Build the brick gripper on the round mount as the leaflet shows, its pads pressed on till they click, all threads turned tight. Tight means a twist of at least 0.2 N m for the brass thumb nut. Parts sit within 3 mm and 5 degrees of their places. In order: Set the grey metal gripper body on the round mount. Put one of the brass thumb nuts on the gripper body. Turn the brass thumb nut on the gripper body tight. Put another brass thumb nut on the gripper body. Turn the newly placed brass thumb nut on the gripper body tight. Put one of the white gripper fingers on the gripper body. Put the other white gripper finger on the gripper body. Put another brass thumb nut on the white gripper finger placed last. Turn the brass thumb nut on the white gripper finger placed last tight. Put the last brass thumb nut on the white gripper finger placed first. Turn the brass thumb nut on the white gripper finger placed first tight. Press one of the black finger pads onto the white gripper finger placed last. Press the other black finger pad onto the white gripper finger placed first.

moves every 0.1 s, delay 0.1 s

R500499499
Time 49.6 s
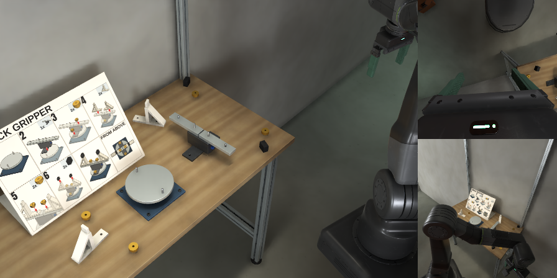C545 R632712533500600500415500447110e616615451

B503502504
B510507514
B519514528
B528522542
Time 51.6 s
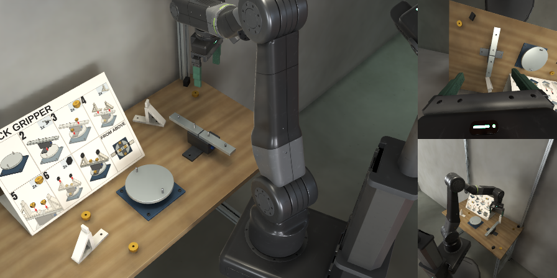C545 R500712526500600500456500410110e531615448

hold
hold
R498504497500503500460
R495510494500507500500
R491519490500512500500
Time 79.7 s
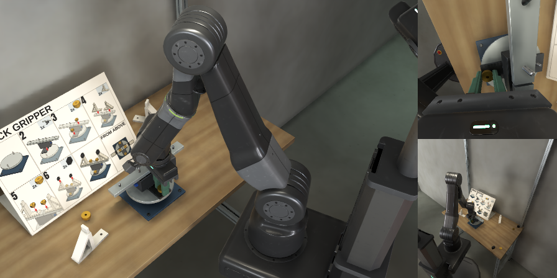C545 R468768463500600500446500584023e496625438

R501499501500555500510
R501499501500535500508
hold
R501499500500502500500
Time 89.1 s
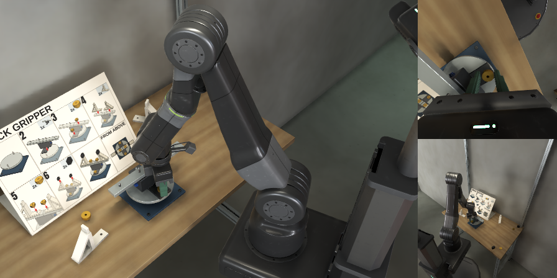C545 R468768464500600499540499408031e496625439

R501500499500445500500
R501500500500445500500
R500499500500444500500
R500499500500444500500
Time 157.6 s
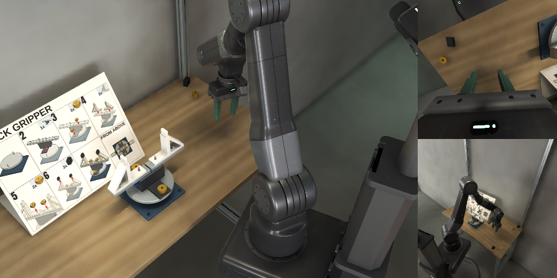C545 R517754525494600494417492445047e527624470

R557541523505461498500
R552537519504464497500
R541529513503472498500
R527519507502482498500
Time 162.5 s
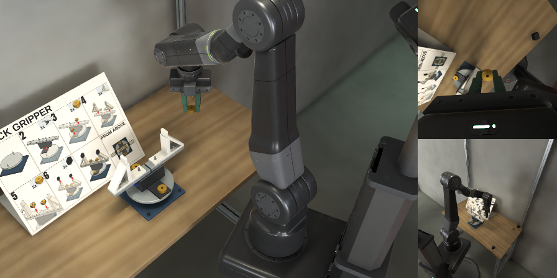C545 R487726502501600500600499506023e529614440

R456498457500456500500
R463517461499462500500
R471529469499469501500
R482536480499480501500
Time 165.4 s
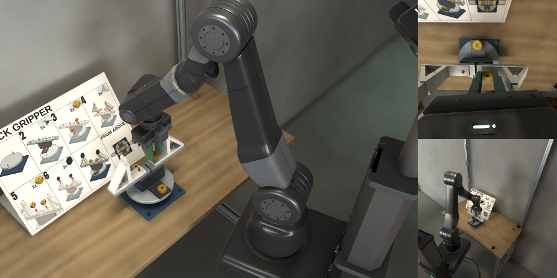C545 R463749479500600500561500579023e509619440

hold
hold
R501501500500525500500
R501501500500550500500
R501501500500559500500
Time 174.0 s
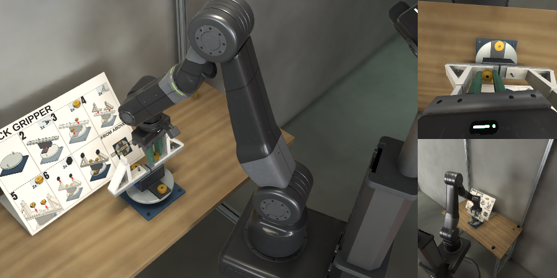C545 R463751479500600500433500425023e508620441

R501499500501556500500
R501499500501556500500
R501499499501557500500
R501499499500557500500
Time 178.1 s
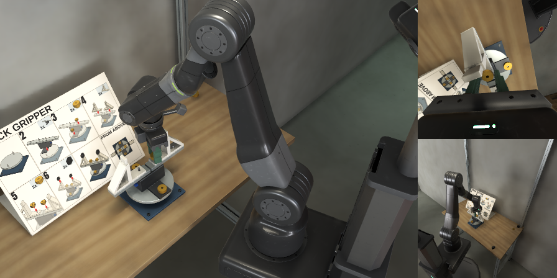C545 R463750479500600500555500416031e508620441

R501499500500444500500
R501499500500444500500
R500500499500444500500
R500500499500444500500
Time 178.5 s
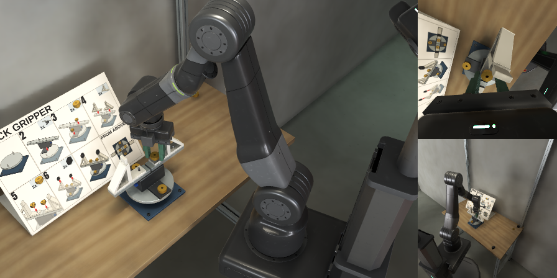C545 R464750479500600500599500486031e508620441

R501500500500448500469
R501499500500468500500
R501499500500489500500
hold
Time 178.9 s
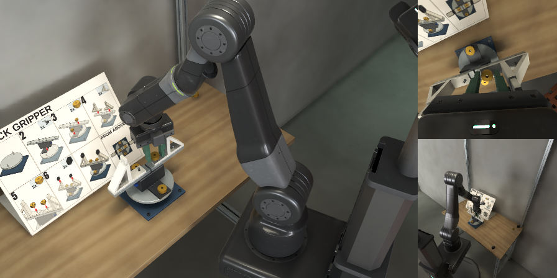C545 R463750479500600500585499553031e508620441

R501500500500500500500
hold
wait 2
R501500500500523500500
R501500500500547500500
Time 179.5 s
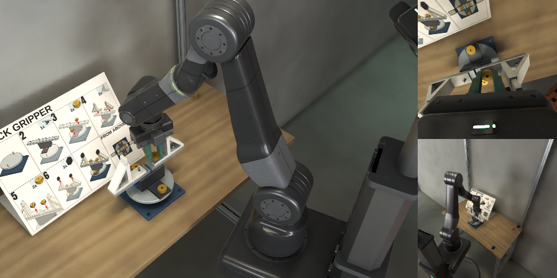C545 R463750479500600500584500554023e508620441

R501500500500556500500
R501500500500556500500
R501500500500556500500
R501499500500556500500
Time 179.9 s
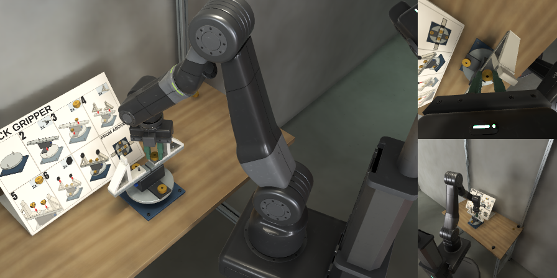C545 R463750479501600500598499480023e508620441

R501499500501556500500
R501499500501556500500
R501499500501556500500
R501499500500556501500
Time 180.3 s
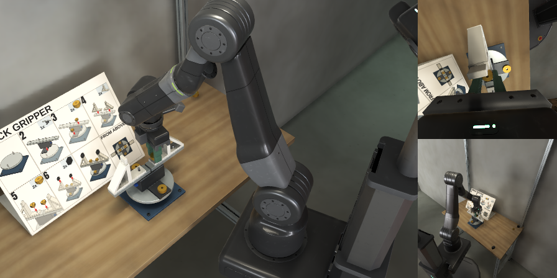C545 R463750479501600500550500414023e508620441

R501499500501556501500
R501499500501556500500
R501499500500556500500
R501499500500555500500
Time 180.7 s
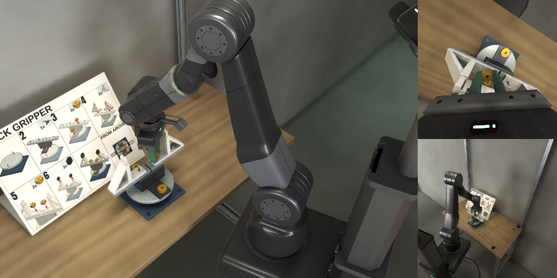C545 R463750479500600500469500405023e508620441

R501499500500555500500
R501499500500556500500
R501499500500556500500
R501499500500556500500
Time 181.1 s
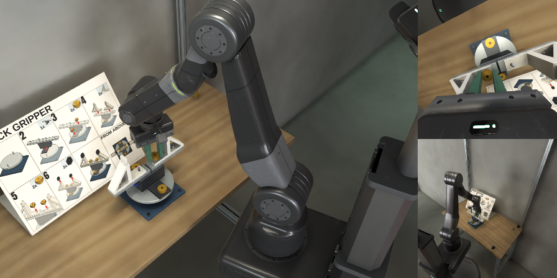C545 R463750479500600500408500460023e508620441

R501499500501556500500
R501499500501556500500
R501499500500556500500
R501499500500556500500
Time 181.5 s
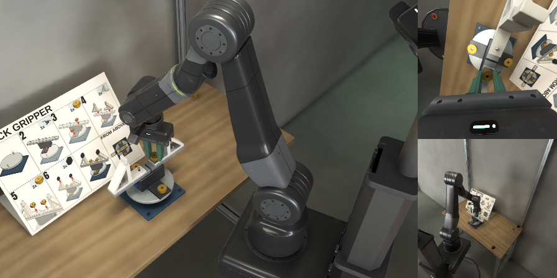C545 R463751479500600500409500542023e508620441

R501499500500556500500
R501499500500556500500
R501499500501556500500
R501499500501552500510
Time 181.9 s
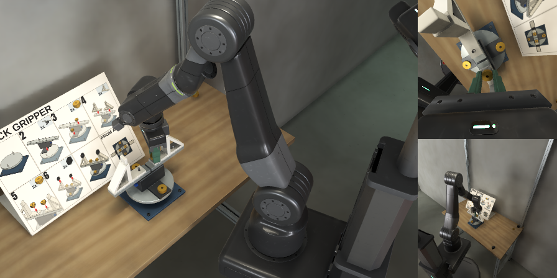C545 R463751479501600500471500596023e508620441

R501499500501533500508
hold
R501499500500502500500
hold
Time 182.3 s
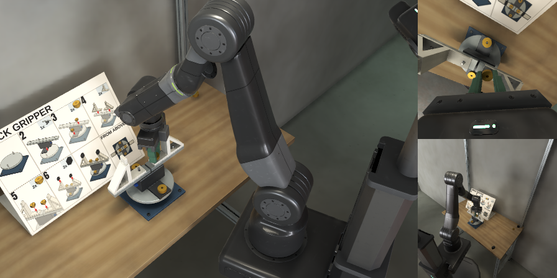C545 R463751479501600500521500598024e507620441

hold
hold
hold
R501499499501476500500
R501499499500453500500
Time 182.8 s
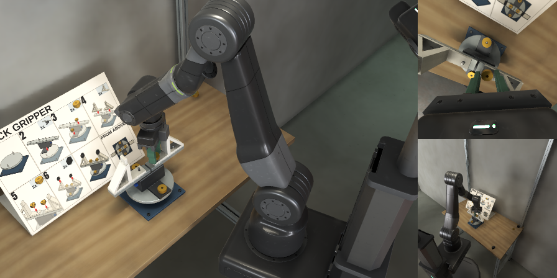C545 R463750479501600500521500598031e508620441

R501500500500445500500
R501500501500444500500
R501499500500444500500
R500499499500444500500
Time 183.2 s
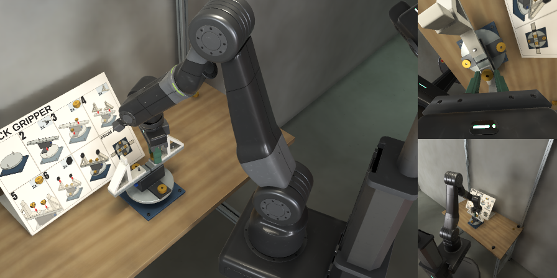C545 R463751479501600500447500585031e508620441

R500500499500444500500
R501500500500444500500
R501499500500444500500
R501499500500444499500
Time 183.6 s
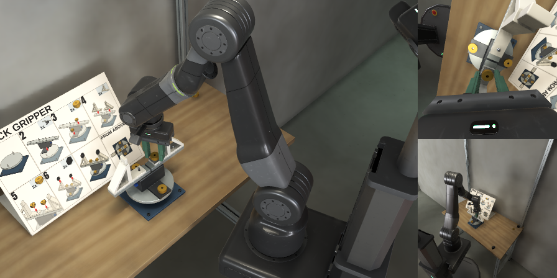C545 R463751479500600501401500517031e508620441

R501499500500444499500
R500500500500444500500
R500500499500444500500
R501500499500444500500
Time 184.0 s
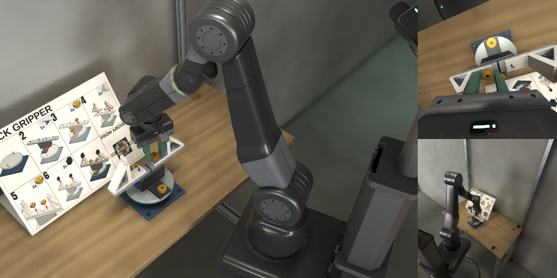C545 R463750479500600501422500437031e508620441

R501499500500444499500
R501499500500444499500
R501500499500444500500
R501500499500445500500
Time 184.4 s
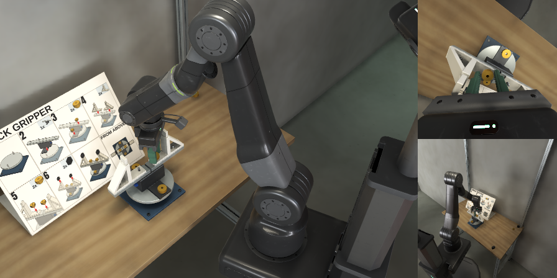C545 R463750479501600500495500400031e508620441

R501499500500445500500
R500499500500444500500
R500499500500444500500
R501500500500444500500
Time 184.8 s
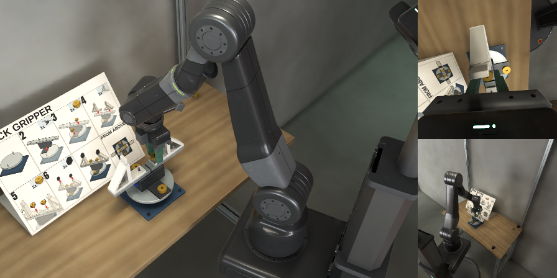C545 R463750479500600500563500423031e508620441

R501500500500444500500
R501500499500444500500
R501499499500444500500
R501499499500448500469
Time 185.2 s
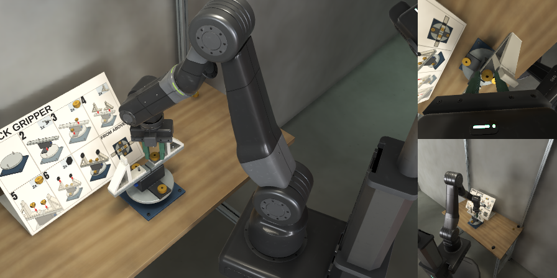C545 R463750479500600500600500507031e508620441

R500499500500468500500
R500500500500488500500
R501500500
hold
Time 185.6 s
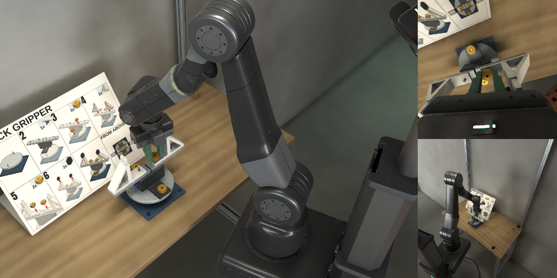C545 R463750479500600500584500554023e508620441

hold
R501500500500524500500
R501500500500548500500
R501500500500556500500
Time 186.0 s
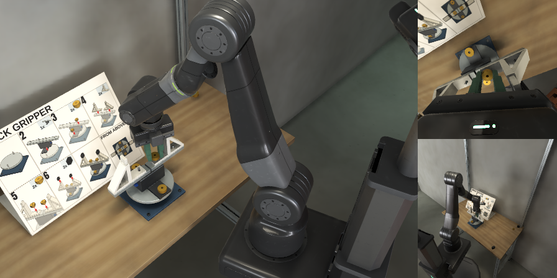C545 R463750479500600500595500532023e508620441

R501500500500555500500
R501500500500555500500
R501500500500556500500
R501500500500556500500
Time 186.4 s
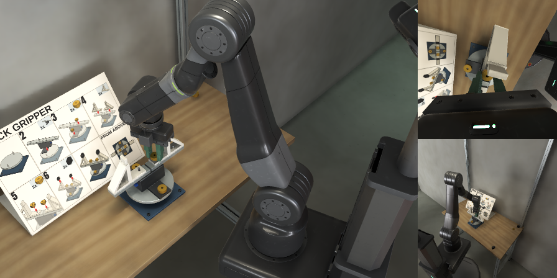C545 R463750479500600500587500451023e508620441

R501500500500556500500
R501500500500556500500
R501500500500556500500
R501500500500556500500
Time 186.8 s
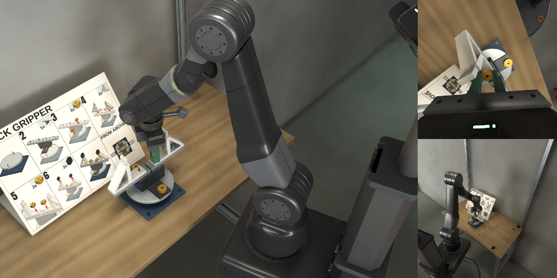C545 R463750479500600500521500402023e508620441

R501499500500556500500
R501499500500556500500
R501499500500556500500
R501499500500556500500
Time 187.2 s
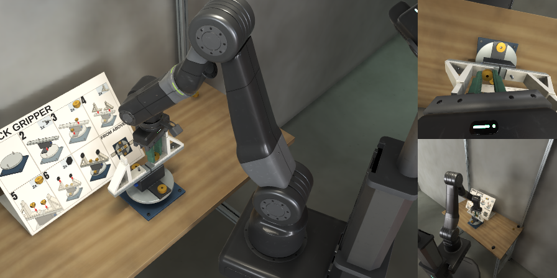C545 R463750479500600500450500413023e508620441

R501499500500556500500
R501499500500556500500
R501499500500556500500
R501499500500556500500
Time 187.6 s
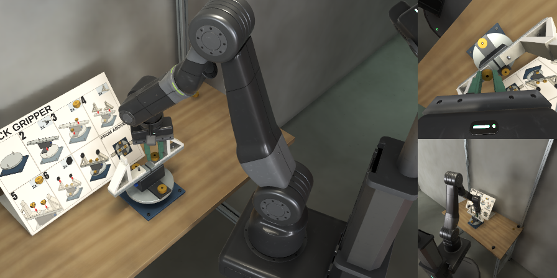C545 R463750479500600500400500491023e508620441

R501499500500556500500
R501499500500556500500
R501499500500556500500
R501499500500556500500
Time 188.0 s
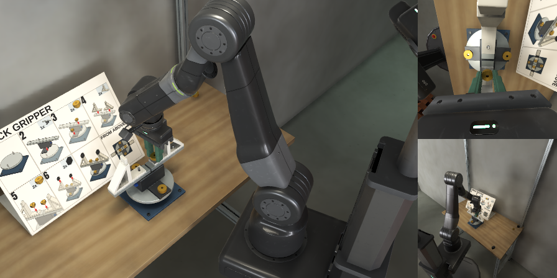C545 R463750479500600500427500568023e508620441

R501499500500556500500
R501499500500556500500
R501499500500552500510
R501499500500533500508
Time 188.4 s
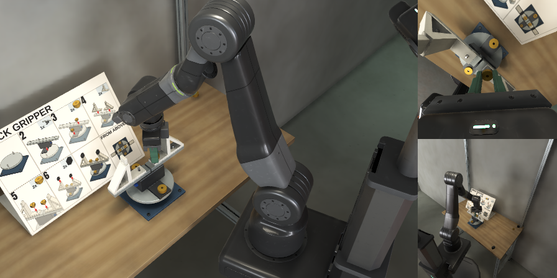C545 R463751479500600500502500600023e508620441

hold
hold
R501499500500500500500
hold
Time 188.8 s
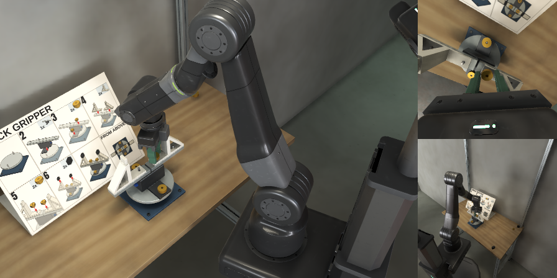C545 R463750479500600500521500598031e508620441

hold
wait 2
R501500499500476500500
R501500499500452500500
R501500499500444500500
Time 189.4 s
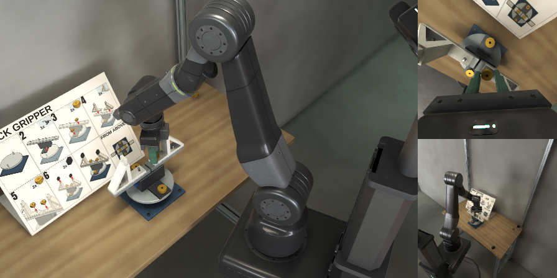C545 R463750479500600500497500600031e508620441

R500499500500444500500
R500499500500443500500
R501500500500443500500
R501500499500444500500
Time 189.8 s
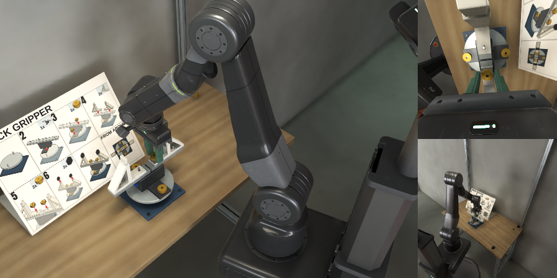C545 R463750479500600500422500563031e508620441

R501499500500444500500
R501499500500443500500
R501499500500443500500
R500500499500443500500
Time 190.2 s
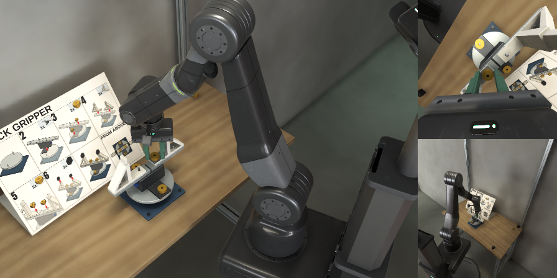C545 R464750479500600500401500483031e508620441

R500500499500443500500
R501500500500444499500
R501499500500444499500
R501499500500443500500
